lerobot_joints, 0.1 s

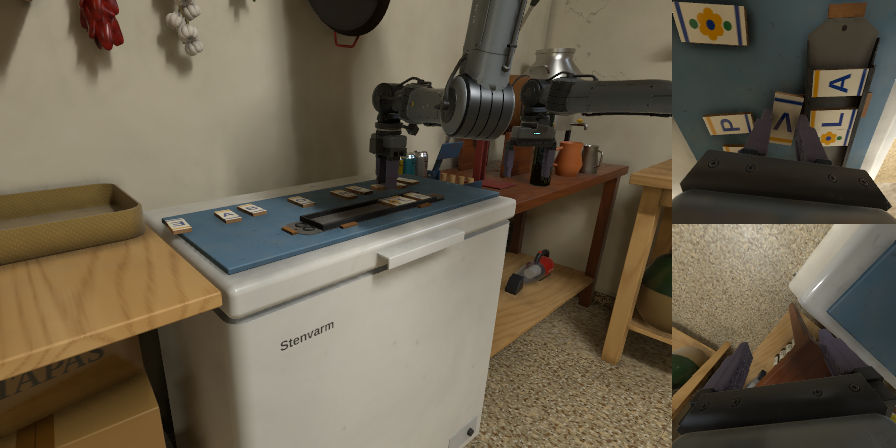R joints 14 -7 -29 80 6 -96 24, 463 -15 64, 0 0 -100, 0 100 0, 94. L joints -5 4 10 100 37 -98 72, 377 380 51, -1 1 -100, -89 -46 0, 34. Torso joints 595. Base. Camera -629 492 271, 95 2 -31, 2 -100 0
{"right_j1.pos": 13.7, "right_j2.pos": -7.1, "right_j3.pos": -29.3, "right_j4.pos": 80.1, "right_j5.pos": 6.0, "right_j6.pos": -95.6, "right_j7.pos": 24.1, "right_grip.pos": 100, "left_j1.pos": -4.7, "left_j2.pos": 4.5, "left_j3.pos": 9.6, "left_j4.pos": 100.1, "left_j5.pos": 36.6, "left_j6.pos": -98.1, "left_j7.pos": 71.7, "left_grip.pos": 36, "t1.pos": 594.9, "forward.pos": 0.0, "left.pos": 0.0, "turn_left.pos": 0.0}

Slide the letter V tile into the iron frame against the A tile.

{"right_j1.pos": 13.6, "right_j2.pos": -7.1, "right_j3.pos": -29.3, "right_j4.pos": 80.2, "right_j5.pos": 6.0, "right_j6.pos": -95.5, "right_j7.pos": 24.1, "right_grip.pos": 100, "left_j1.pos": -6.0, "left_j2.pos": 3.0, "left_j3.pos": 6.7, "left_j4.pos": 102.2, "left_j5.pos": 28.8, "left_j6.pos": -97.8, "left_j7.pos": 60.4, "left_grip.pos": 32, "t1.pos": 594.9, "forward.pos": -0.1, "left.pos": -0.1, "turn_left.pos": 0.0}
